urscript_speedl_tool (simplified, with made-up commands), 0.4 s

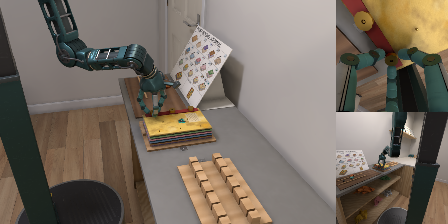R -56 555 990, 0 100 -1, -73 -1 -69, 28, tips 0 -22 152, 19 11 152, -20 11 152. Base. Camera 630, 0 49 87, 100 0 0

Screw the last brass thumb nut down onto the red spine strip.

speedl(in_tool([-0.002, 0.000, -0.002, 0.00, 0.01, -1.86]), a=5)
rq_move(244)
set_thumb([0.000, 0.015, -0.006])
set_index([-0.017, -0.010, -0.009])
set_middle([0.018, -0.009, -0.008])
set_base([0.000, 0.000, 0.000])
